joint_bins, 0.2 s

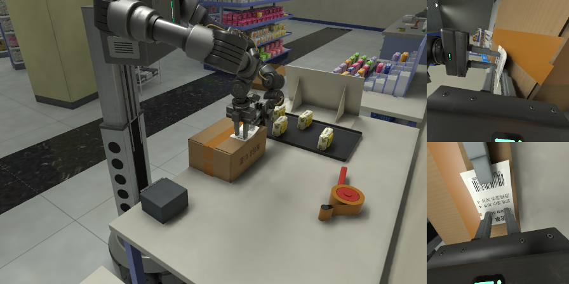R joints 79 13 -111 98 -62 -15 105, 457 -77 928, 4 10 -99, 92 -38 0, 28. L joints 58 14 -95 49 -40 58 -71, 487 -4 938, -37 -89 -26, 10 24 -97, 14. Torso joints 902. Base. Camera 600 -1135 1494, -21 84 -49, 97 24 0

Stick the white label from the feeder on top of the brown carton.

128 128 128 128 128 128 128 64 128 128 128 129 128 128 128 33 128 128 128 128
